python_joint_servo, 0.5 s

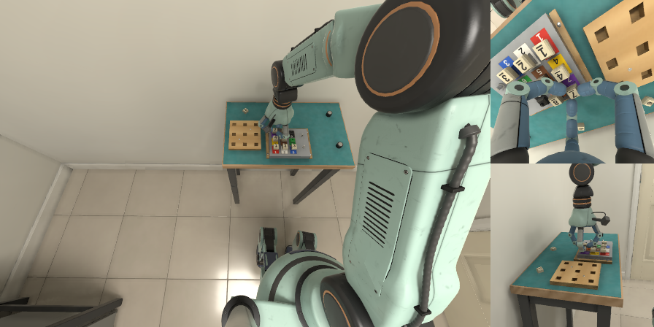R joints -17 28 101 -5 43 -14, 451 147 836, -2 -1 -100, 82 58 -2, 20, tips 0 -18 131, 15 9 131, -16 9 131. Torso joints 203. Base. Camera 36 217 1428, 41 5 -91, 11 -99 0
arm.servo_j([-0.305, 0.481, 1.765, -0.091, 0.748, -0.247])
arm.gripper.move(0.020)
arm.move_thumb(0.000, -0.018, 0.131)
arm.move_index(0.015, 0.009, 0.131)
arm.move_middle(-0.016, 0.009, 0.131)
torso.move(0.203)
base.move(0.000, 0.000, 0.000)

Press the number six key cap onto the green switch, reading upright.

arm.servo_j([-0.260, 0.533, 1.608, -0.073, 0.840, -0.203])
arm.gripper.move(0.027)
arm.move_thumb(0.000, -0.022, 0.132)
arm.move_index(0.019, 0.011, 0.132)
arm.move_middle(-0.019, 0.011, 0.132)
